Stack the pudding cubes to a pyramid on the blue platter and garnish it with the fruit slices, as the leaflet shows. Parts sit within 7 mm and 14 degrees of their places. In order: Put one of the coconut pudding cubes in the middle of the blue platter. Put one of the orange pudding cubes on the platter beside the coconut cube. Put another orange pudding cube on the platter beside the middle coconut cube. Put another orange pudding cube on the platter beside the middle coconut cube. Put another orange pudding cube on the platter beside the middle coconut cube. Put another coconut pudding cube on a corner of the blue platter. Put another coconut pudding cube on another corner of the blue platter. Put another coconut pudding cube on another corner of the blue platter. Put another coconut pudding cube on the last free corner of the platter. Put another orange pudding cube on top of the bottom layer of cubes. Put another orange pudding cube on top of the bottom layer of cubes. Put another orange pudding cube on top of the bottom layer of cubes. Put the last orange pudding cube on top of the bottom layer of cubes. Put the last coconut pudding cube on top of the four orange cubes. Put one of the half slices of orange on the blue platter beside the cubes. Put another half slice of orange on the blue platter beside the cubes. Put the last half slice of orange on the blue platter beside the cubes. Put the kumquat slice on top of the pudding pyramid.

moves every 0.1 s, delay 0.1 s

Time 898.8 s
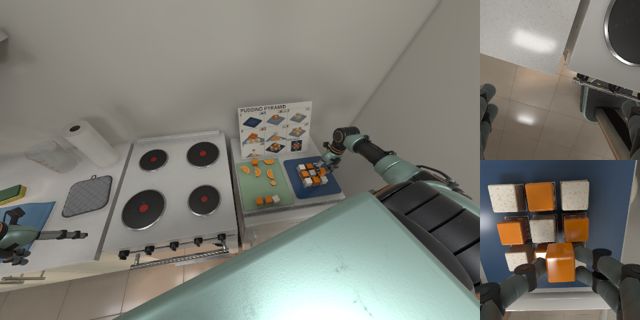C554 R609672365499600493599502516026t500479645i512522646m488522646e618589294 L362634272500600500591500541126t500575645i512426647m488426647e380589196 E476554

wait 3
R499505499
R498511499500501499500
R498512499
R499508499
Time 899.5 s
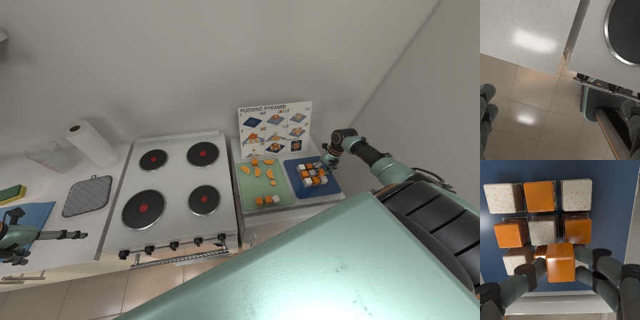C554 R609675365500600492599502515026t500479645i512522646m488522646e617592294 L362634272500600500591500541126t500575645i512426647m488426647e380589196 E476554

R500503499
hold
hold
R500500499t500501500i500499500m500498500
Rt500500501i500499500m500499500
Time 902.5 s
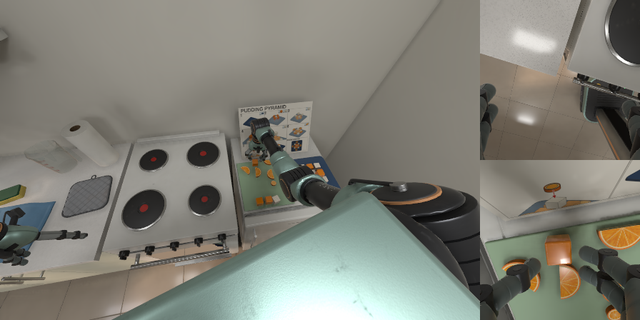C554 R526678388500600499600500503039t500471646i512528647m488527647e550611313 L362634272500600500591500541126t500575645i512426647m488426647e381588195 E476554

R501499499
hold
R500504500501499501500
R500509501501498501500
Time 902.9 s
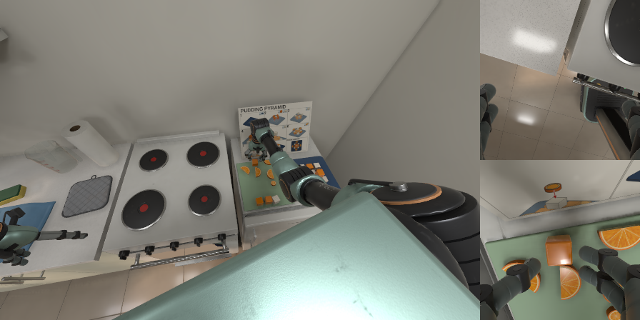C554 R525679389500600500600500504039t500471646i512528647m488527647e550611313 L362634272500600500591500541126t500575645i512426647m488426647e381588195 E476554

R501513500
R501512500
R501511499
R501508499
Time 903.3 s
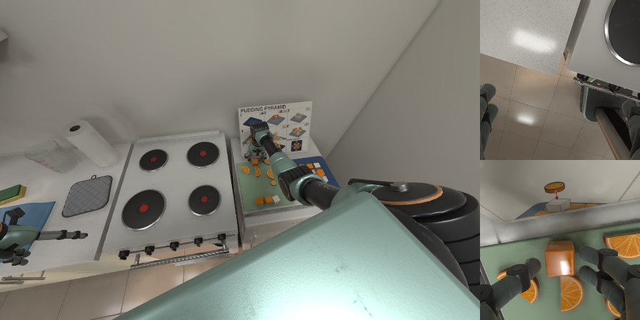C554 R525684389500600500600500505039t500471646i512528647m488527647e549611314 L362634272500600500591500541126t500575645i512426647m488426647e381588195 E476554

R501504499
R501501499
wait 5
R502499500
hold
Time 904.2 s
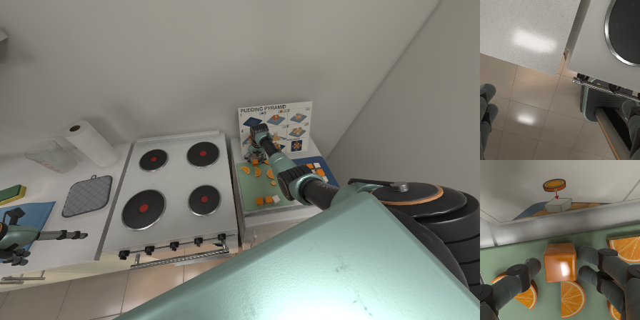C554 R525685389500600500600500505039t500471646i512528647m488527647e549611314 L362634272500600500591500541126t500575645i512426647m488426647e381588195 E476554

hold
hold
Rt500505500i500495500m500495500
hold
Rt500505500i500495500m500495500
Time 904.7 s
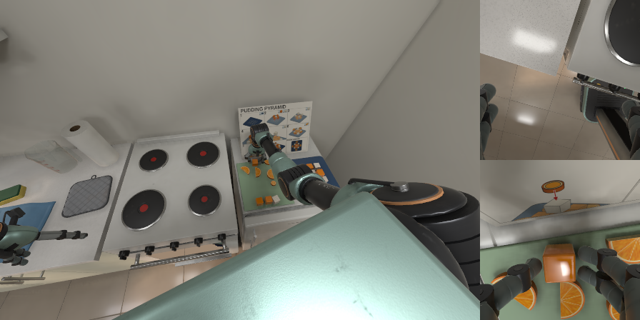C554 R525685389500600500600500505032t500475646i512524647m488524647e549610314 L362634272500600500591500541126t500575645i512426647m488426647e381588195 E476554

Rt500505500i500495500m500495500
Rt500501500i500495500m500499500
Rt500503499i500498499m500498499
Rt500504499m500497499
Rt500505498i500498499m500496499
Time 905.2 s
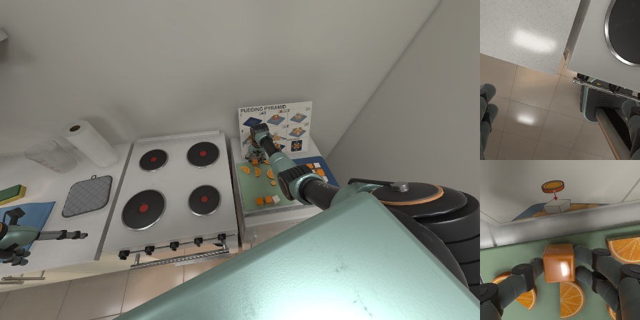C554 R525685389500600500600500505029t500476646i512522647m488522647e549610314 L362634272500600500591500541126t500575645i512426647m488426647e381588195 E476554

R501495499
R502488499t500504499
R511481497
R526479495500499500500
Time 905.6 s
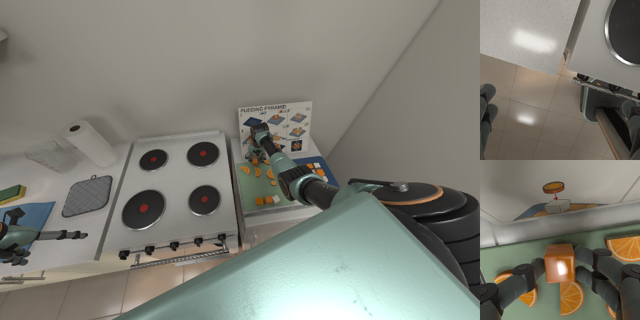C554 R526682389500600500600500505027t500478645i512522646m488522647e551612313 L362634272500600500591500541126t500575645i512426647m488426647e381588195 E476554

R541480492
R551483491499498500500
R557486490499498500500
R558488491500497500500
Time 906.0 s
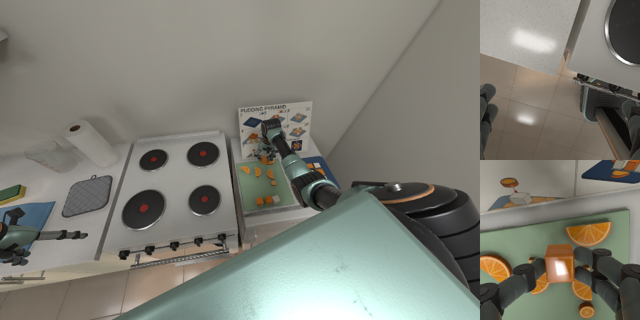C554 R543675386500600500600500507026t500478645i512522646m488521647e567614309 L362634272500600500591500541126t500575645i512426647m488426647e381588195 E476554

R558490490
R557490490500498500500
R559489490499498500500
R557489490499497501500
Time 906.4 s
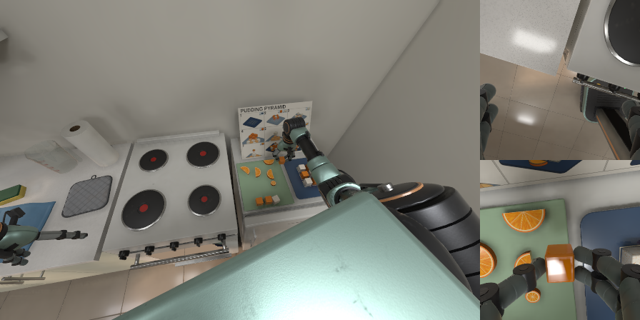C554 R566671382500600501599500510026t500478645i512522646m488521646e588610304 L362634272500600500591500541126t500575645i512426647m488426647e381588196 E476554

R558489490500497500500
R558490490500498500500
R558491489500498500500
R557492489500498500500
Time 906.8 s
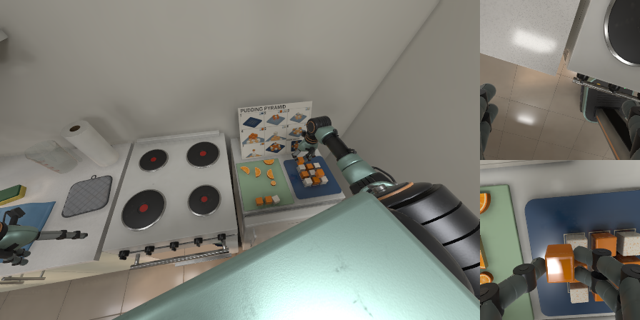C554 R590667379500600500599500514026t500478645i512521646m488521646e607599300 L362634272500600500591500541126t500575645i512426647m488426647e380589196 E476554

R546496491
R533501494500499500500
R516504497
R506502498
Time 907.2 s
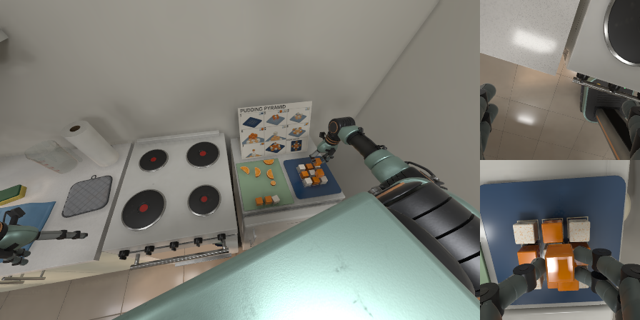C554 R607667376499600500599501516026t500478645i512521646m488521646e614592298 L362634272500600500591500541126t500575645i512426647m488426647e380589196 E476554

hold
hold
hold
R501499499
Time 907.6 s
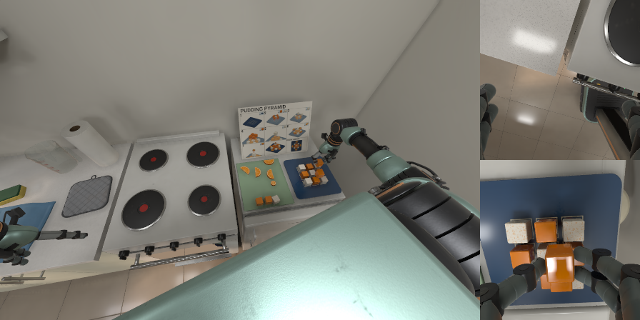C554 R608667376500600500599500516026t500478645i512521646m488521646e615592298 L362634272500600500591500541126t500575645i512426647m488426647e381589196 E476554

R501500499
R500507499
R499514499
R499518499
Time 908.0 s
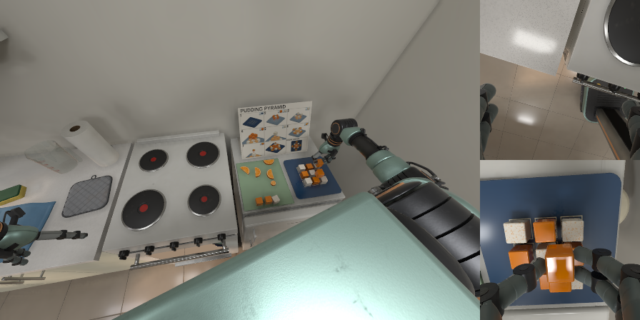C554 R608669376500600500599500516026t500478645i512521646m488521646e613594298 L362634272500600500591500541126t500575645i512426647m488426647e380589196 E476554

R500517499
R501513499
R501508499
R500503499
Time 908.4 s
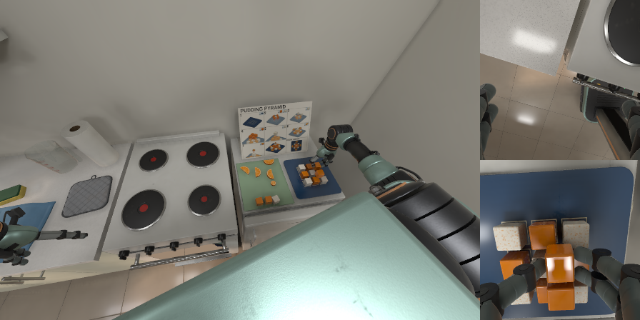C554 R608676376500600500599500516026t500478645i512521646m488521646e609597299 L362634272500600500591500541126t500575645i512426647m488426647e380589196 E476554

hold
hold
R500499499t500502500m500498500
R500500499t500501500i500499500m500499500
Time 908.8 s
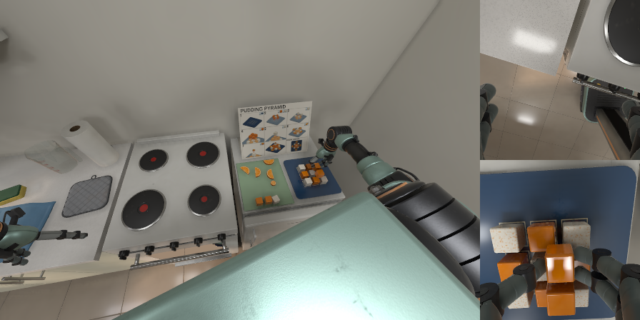C554 R608677376500600500599500516026t500478645i512521646m488521647e609598299 L362634272500600500591500541126t500575645i512426647m488426647e380589196 E476554

R500499499t500499500i500501500m500501500
R501498499t500498500i500502500m500502500
R501495499t500496500i500504500m500504500
R500491499t500496500i500505500m500505500
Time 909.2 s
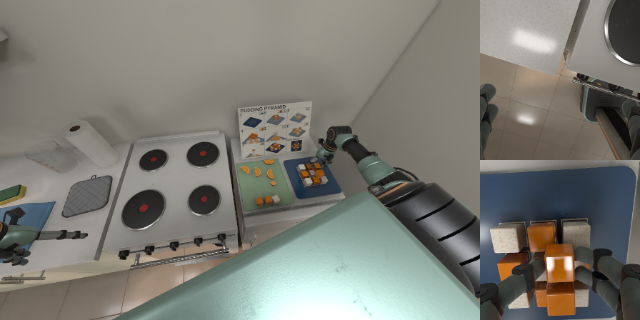C554 R608676376500600500599500516031t500476646i512523646m488523647e609597299 L362634272500600500591500541126t500575645i512426647m488426647e381589196 E476554

R498485498500498500500t500496500
R494481495500495500500
R482484486500488500500
R466489477500480500500
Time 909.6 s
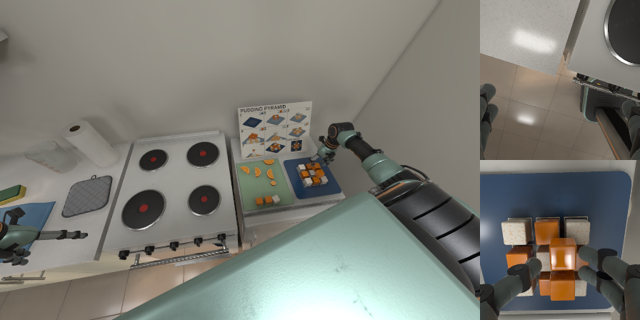C554 R604670374500600500597500524038t500472646i512527647m488527647e614594296 L362634272500600500591500541126t500575645i512426647m488426647e380589196 E476554

R452496468500472500500
R446500464500467500500
R444504463499463501500
R444505463499462501500
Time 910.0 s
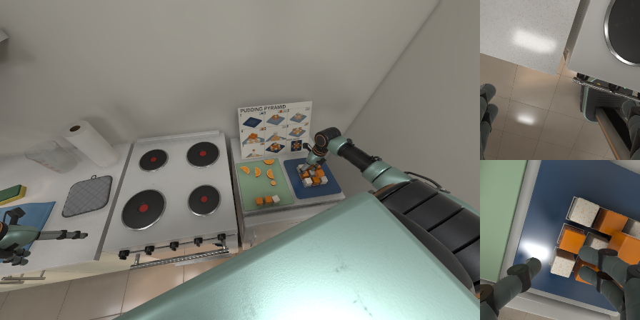C554 R583670360500600500576500565038t500472646i512527647m488527647e615597289 L362634272500600500591500541126t500575645i512426647m488426647e381589196 E476554

R447505465499462500500
R446505464500462500500
R444506463500462500500
R444507462500462500500
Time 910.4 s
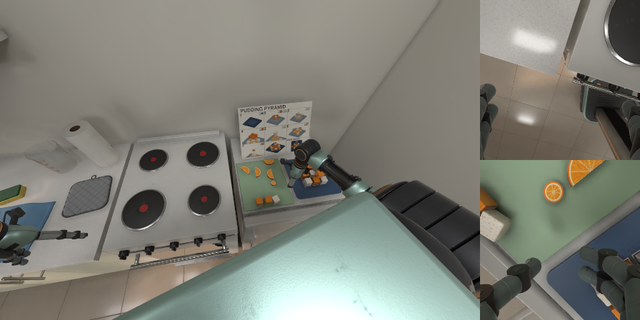C554 R560672345500600500531499595039t500472646i512527647m488527647e603612278 L362634272500600500591500541126t500575645i512426647m488426647e380589196 E476554

R447507465499466500500
R453509469499471500500
R465510477499479500500
R481510486500488500500
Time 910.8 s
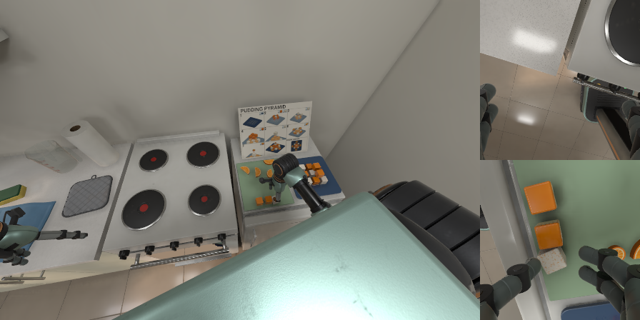C554 R541676333500600500491500600039t500472646i512527647m488527647e581625264 L362634272500600500591500541126t500575645i512426647m488426647e381589196 E476554

R492507494500494500500
hold
hold
hold
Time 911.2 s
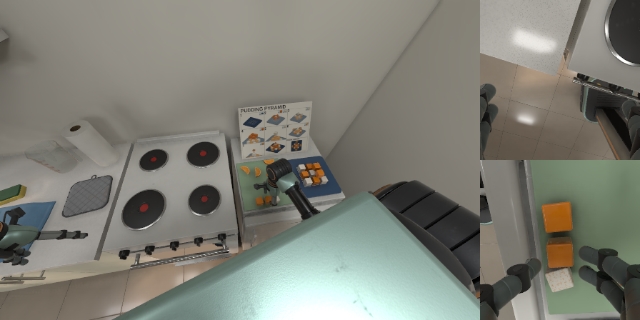C554 R539678332500600500485500599039t500472646i512527647m488527647e576626262 L362634272500600500591500541126t500575645i512426647m488426647e381589196 E476554

R502504498
R503509497500499500500
R503513497
R501514499
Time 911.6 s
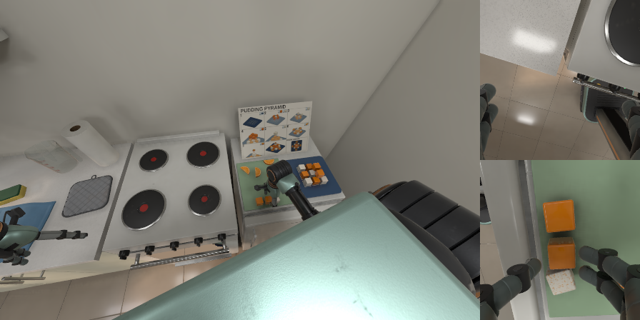C554 R540680331501600500484500599039t500472646i512527647m488527647e577626261 L362634272500600500591500541126t500575645i512426647m488426647e381589196 E476554

R501512499
R501509500
R501504499
hold
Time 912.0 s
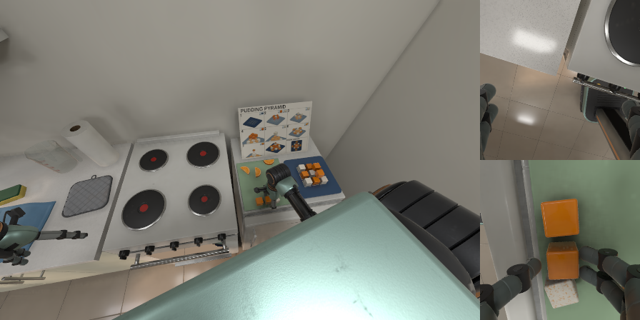C554 R539685331501600500484500599039t500472646i512527647m488527647e575627260 L362634272500600500591500541126t500575645i512426647m488426647e381589196 E476554

hold
hold
Rt500506500i500495500m500494500
hold
Rt500506500i500495500m500494500
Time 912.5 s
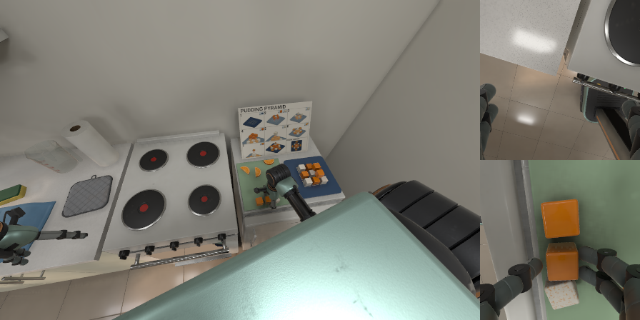C554 R539685331501600500484500599031t500476646i512524647m488524647e575627260 L362634272500600500591500541126t500575645i512426647m488426647e381589196 E476554

Rt500503500i500495500m500494500
Rt500503499i500499499m500498499
Rt500504498i500498499m500497498
R501496500
R501488500t500505499i500497500m500496499
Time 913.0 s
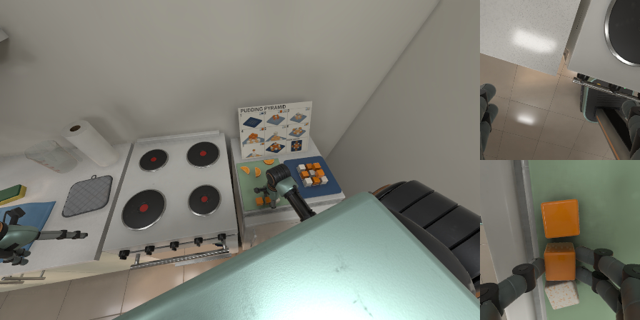C554 R539685331501600500484500599028t500477645i512523646m488522646e575627260 L362634272500600500591500541126t500575645i512426647m488426647e381589196 E476554

R501477500
R502467500
R510466504
R524473512
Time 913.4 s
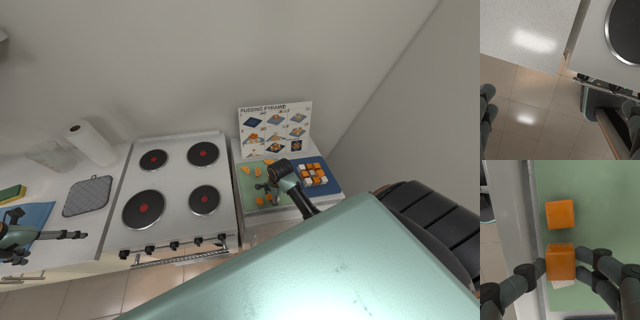C554 R541673332501600500484500599026t500479645i512522647m488522646e580625263 L362634272500600500591500541126t500575645i512426647m488426647e381589196 E476554

R539483520
R550488526
R556491528
R558492530
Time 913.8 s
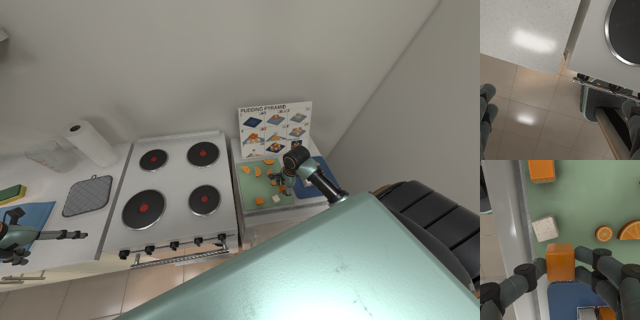C554 R559668341501600500484500599026t500479645i512522647m488521646e605611277 L362634272500600500591500541126t500575645i512426647m488426647e381589196 E476554

R560493531
R561493532
R559494530
R557496529
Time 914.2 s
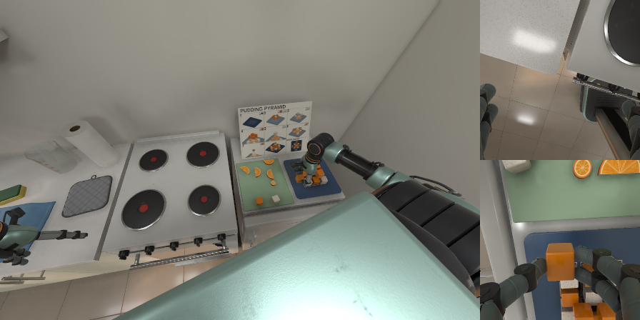C554 R583666355500600500485501599026t500479645i512522647m488521646e622587288 L362634272500600500591500541126t500575645i512426647m488426647e381589196 E476554

R549499525
R533503517
R518505508
R507503502
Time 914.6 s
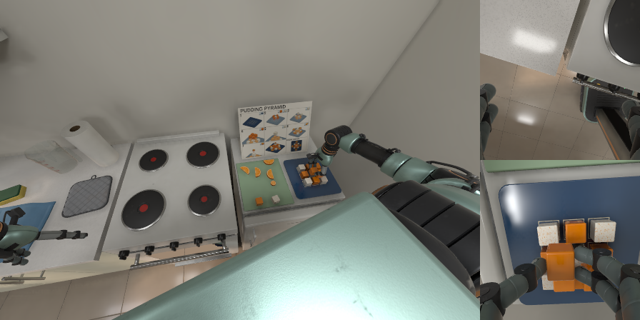C554 R598667363500600499485501599026t500479645i512522647m488521646e623583291 L362634272500600500591500541126t500575645i512426647m488426647e380589196 E476554

hold
hold
hold
hold
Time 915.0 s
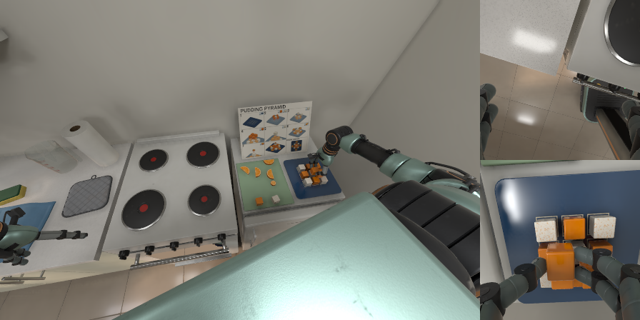C554 R599667363500600500485500599026t500479645i512522647m488521646e623584291 L362634272500600500591500541126t500575645i512426647m488426647e380589196 E476554

hold
R499499498t500502499i500497499
hold
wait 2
R501507499500499500500
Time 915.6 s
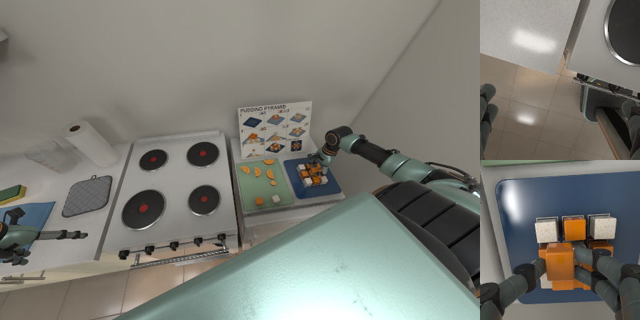C554 R598667363500600500485500599026t500478645i512521646m488521646e623584291 L362634272500600500591500541126t500575645i512426647m488426647e381589196 E476554

R501515500500498500500
R501518500
R500517499
R500513499
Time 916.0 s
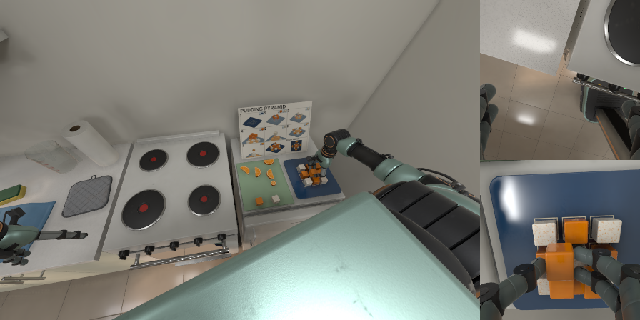C554 R599673363500600499483501599026t500478645i512521646m488521646e619591290 L362634272500600500591500541126t500575645i512426647m488426647e380589196 E476554

R500509499
hold
hold
hold
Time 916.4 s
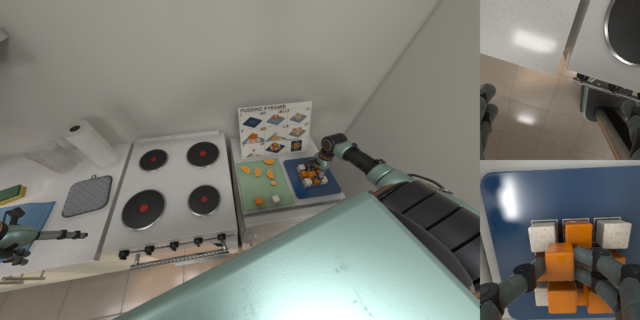C554 R599676363500600500483501599026t500478645i512521646m488521646e617594289 L362634272500600500591500541126t500575645i512426647m488426647e381589196 E476554

R501500499t500502500i500499500m500499500
Rt500501500i500499500m500499500
Rt500498500i500502500m500502500
R500498499t500497500i500503500m500503500
R500496499t500496500i500504500m500504500
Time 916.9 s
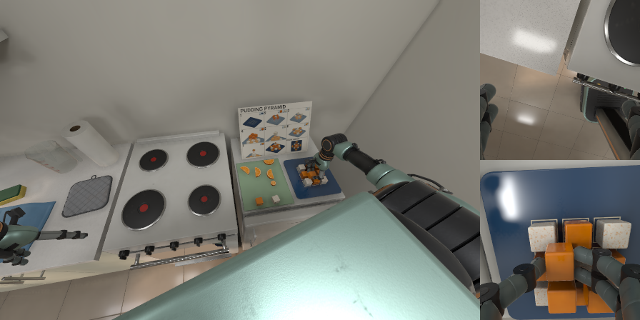C554 R599677363500600500483500599028t500477646i512522646m488522647e617594290 L362634272500600500591500541126t500575645i512426647m488426647e381589196 E476554

R500492499t500495500i500504500m500505500
R499486498
R495481496i500502500
R483483490
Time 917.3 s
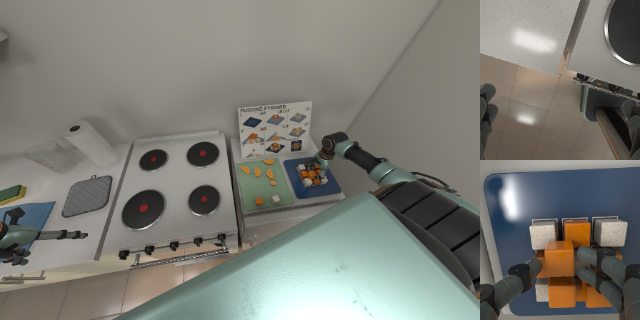C554 R598673363501600500483500599038t500472646i512527647m488527647e620589290 L362634272500600500591500541126t500575645i512426647m488426647e380589196 E476554

R467489483
R453496477500499500500
R443500472
R441503471
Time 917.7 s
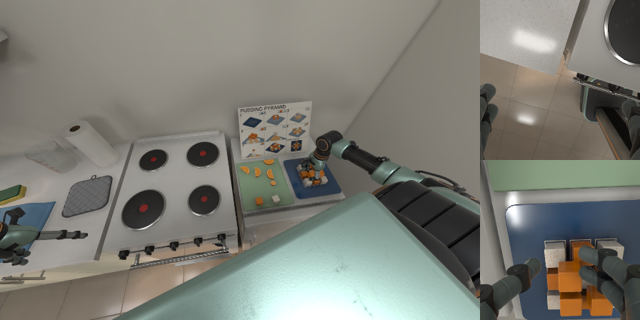C554 R583669356501600500482500598039t500472646i512527647m488527647e618595286 L362634272500600500591500541126t500575645i512426647m488426647e380589196 E476554

R441505471500499501500
R442506472
R440506471
R440506471500499500500
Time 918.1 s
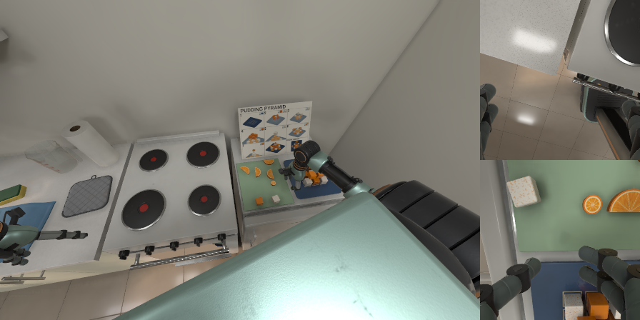C554 R562671345500600500481500598039t500472646i512527647m488527647e606610279 L362634272500600500591500541126t500575645i512426647m488426647e381589196 E476554

R441506472
R445508474
R452509476
R466510482500499500500
